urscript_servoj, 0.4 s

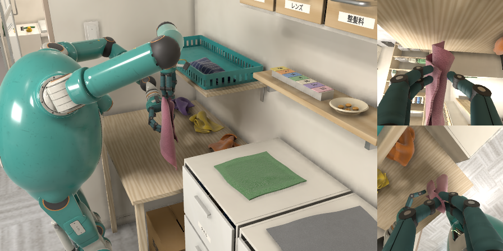R joints 113 56 -82 107 112 -89 -154, 399 -103 327, -1 -4 -100, -67 -74 3, 0, tips 0 -5 143, 12 5 145, -12 8 146. L joints 78 57 -90 109 -44 19 24, 396 -19 157, -1 -85 -52, 100 0 -1, 26, tips 0 22 146, 12 -21 147, -12 -21 147. Torso joints 485. Base. Camera -68 -1414 868, 34 83 -43, 92 -39 -3
servoj([1.9722, 0.9710, -1.4390, 1.8643, 1.9549, -1.5471, -2.6855]) # right
rq_move(255) # right
set_thumb([0.000, -0.005, 0.143]) # right
set_index([0.012, 0.005, 0.145]) # right
set_middle([-0.012, 0.008, 0.146]) # right
servoj([1.3668, 0.9914, -1.5759, 1.9072, -0.7663, 0.3313, 0.4114]) # left
rq_move(203) # left
set_thumb([0.000, 0.022, 0.146]) # left
set_index([0.012, -0.021, 0.147]) # left
set_middle([-0.012, -0.021, 0.147]) # left
set_torso([0.485])
set_base([0.000, 0.000, 0.0000])

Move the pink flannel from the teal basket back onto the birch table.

set_thumb([0.000, 0.005, 0.138]) # right
set_index([0.012, -0.002, 0.141]) # right
set_middle([-0.012, -0.003, 0.141]) # right
servoj([1.3593, 0.9881, -1.5653, 1.8916, -0.7611, 0.3453, 0.4021]) # left
rq_move(218) # left
set_thumb([0.000, 0.018, 0.145]) # left
set_index([0.012, -0.017, 0.146]) # left
set_middle([-0.012, -0.017, 0.146]) # left
